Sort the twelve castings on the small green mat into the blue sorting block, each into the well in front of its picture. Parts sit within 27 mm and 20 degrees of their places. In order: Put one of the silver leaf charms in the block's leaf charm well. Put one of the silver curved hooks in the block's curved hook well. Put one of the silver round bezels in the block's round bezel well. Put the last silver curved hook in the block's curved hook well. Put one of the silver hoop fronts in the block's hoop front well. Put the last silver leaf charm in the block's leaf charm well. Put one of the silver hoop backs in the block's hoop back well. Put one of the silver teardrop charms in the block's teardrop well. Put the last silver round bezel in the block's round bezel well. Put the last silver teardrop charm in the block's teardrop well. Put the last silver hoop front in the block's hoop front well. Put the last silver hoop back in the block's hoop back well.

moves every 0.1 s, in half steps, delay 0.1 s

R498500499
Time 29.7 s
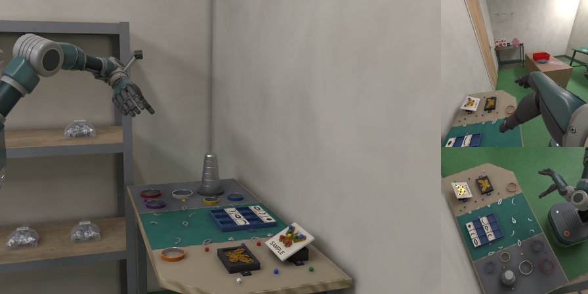C513 R444549598567569475485479403096t515488623i521606624m504606625r487607622l472604602e379510564

Rm500498500
Ri498500500m500481499r500489501l500498501
Ri496500500m500456485r500458494l502476507
Ri495500500m502445462r502437467l506446496
Rm502460457r503450448l507440468
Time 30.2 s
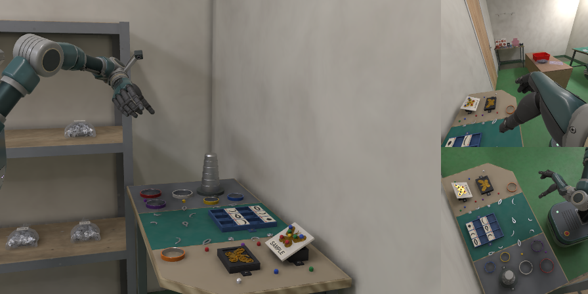C513 R444549598567569475485479403091t515488623i519605624m504583622r487589622l472597606e379510564

Ri498500500m502483470l505463455
Rr501497480l501490465
Rm500499494l500500486
Ri500499500m500500495r500501495l500501494
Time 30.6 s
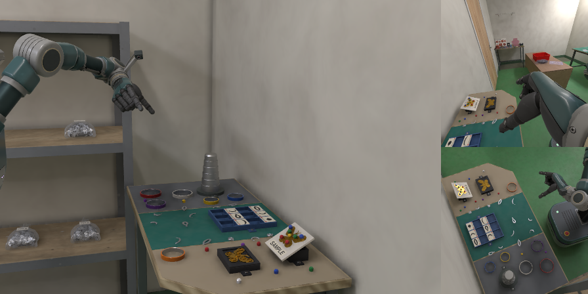C513 R444549598567569475485479403071t515488623i515605624m506543579r490539571l479538566e379510564

R496498499t500506501i500494501
R496496499t500511501i500489501
R498494499t500512501i500486498
R498496499t500511499i500486492
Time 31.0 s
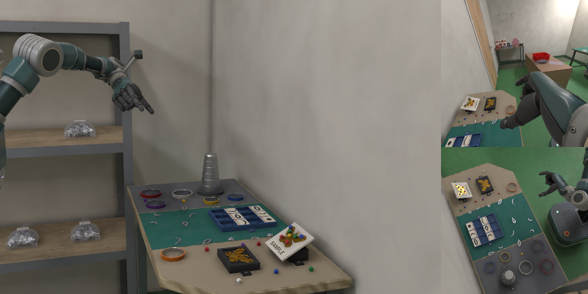C513 R444549598567569475485479403058t515496624i515596625m506543574r490540566l478539560e379510564

Rt500511493i500486485
Rt500513485i500489486
Rt500510484i501490491
Rt501509489i501492497
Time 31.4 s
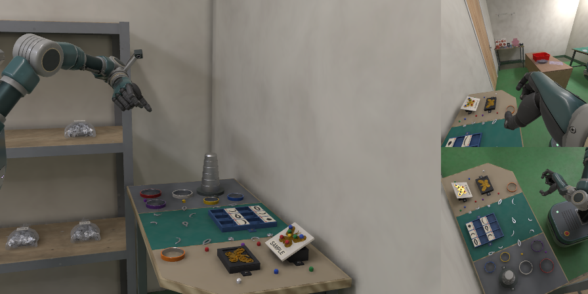C513 R444549598567569475485479403033t516513614i516577609m506543574r490540566l479539560e379510564

Rt501510495i500497499
R496498499t500504500i500499500
Rt500504499i501493498m500500499r500500499l500500499
Rt500499500i500498500m501500500r499500500l501500500
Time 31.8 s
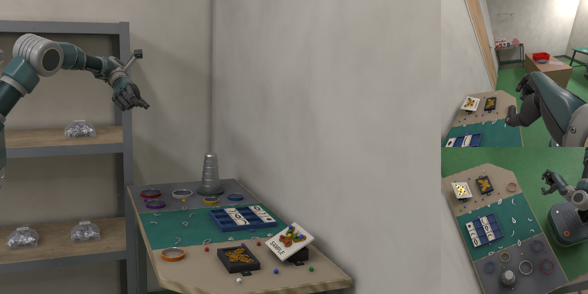C513 R444549598567569475485479403021t516521607i517572608m506543574r490540566l479539560e379510564

Rt501502499m500500501r499500500
Rt500502499i500498500m500501500r500500499
R496498499t500502500i500501500m499500500r501500500
R496488499e498488501
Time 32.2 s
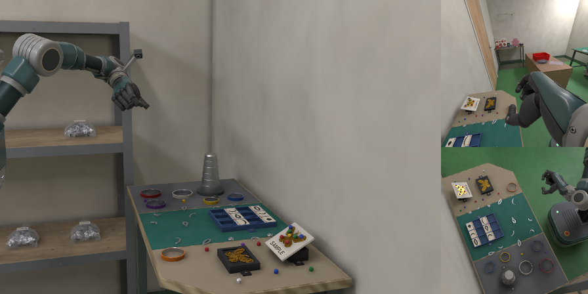C513 R444548598567569475485479403017t517524606i517568607m506544574r490540566l479539560e378509563

R496472499e499472502
R498460499e501462502
R498464499m501500500e502464501
R498476499e502478501
